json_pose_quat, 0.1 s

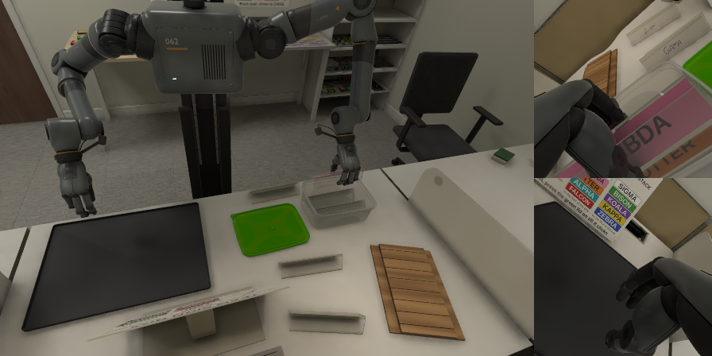R 387 -337 142, 1 1 -100, 99 17 1, 40, tips 16 19 124, 26 75 124, 6 75 125, -13 40 66. L 337 470 130, -1 1 -100, -99 -13 1, 46, tips 17 8 123, 24 -55 122, 6 -54 121, -13 -52 118. Base. Camera 1027 47 814, -72 16 -68, 16 99 7
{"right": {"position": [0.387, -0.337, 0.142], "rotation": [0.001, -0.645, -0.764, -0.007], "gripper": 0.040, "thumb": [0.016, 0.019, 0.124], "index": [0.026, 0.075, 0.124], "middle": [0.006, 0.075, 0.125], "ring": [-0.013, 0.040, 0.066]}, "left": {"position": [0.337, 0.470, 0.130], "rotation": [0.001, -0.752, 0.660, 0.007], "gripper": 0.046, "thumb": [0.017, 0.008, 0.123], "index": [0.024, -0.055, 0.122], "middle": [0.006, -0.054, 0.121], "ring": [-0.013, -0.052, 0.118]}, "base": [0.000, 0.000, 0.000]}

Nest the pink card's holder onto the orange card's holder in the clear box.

{"right": {"position": [0.387, -0.337, 0.141], "gripper": 0.039, "index": [0.026, 0.074, 0.124], "middle": [0.006, 0.075, 0.124]}, "left": {"position": [0.339, 0.470, 0.128], "rotation": [0.015, -0.749, 0.663, -0.004], "gripper": 0.031, "thumb": [0.017, -0.004, 0.124], "index": [0.024, -0.051, 0.121], "middle": [0.006, -0.050, 0.119], "ring": [-0.013, -0.050, 0.116]}}
